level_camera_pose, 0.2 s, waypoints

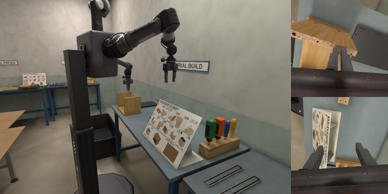R 175 145 1059, 0 100 0, 78 0 63, 70. L -205 346 1736, 0 100 1, 77 -1 63, 6. Base. Camera 556, 0 24 97, 100 0 0
R544536515500600500578500563070 L449587684500600501577499563006 B500500500

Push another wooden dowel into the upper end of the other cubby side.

L449588684500600501578499563000
